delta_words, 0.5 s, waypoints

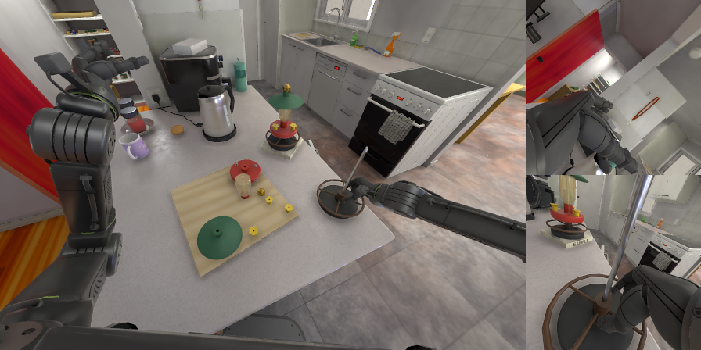R 287 497 364, -39 90 19, 35 -5 94, 27, tips 13 12 104, 12 67 105, 5 36 62, -8 34 55, -18 33 49. L -266 90 394, 43 -17 89, 90 12 -41, 81, tips 13 10 103, 18 -89 104, 3 -89 105, -11 -90 102, -24 -88 86. Base. Camera 1485, 0 74 67, 100 1 0

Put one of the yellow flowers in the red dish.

R left 22 up 23 near 57 tipnear 1 ccw 5 tipright 1 close 5t500501500i500499500m500500501r499500500l501500502 L right 0 B500500500
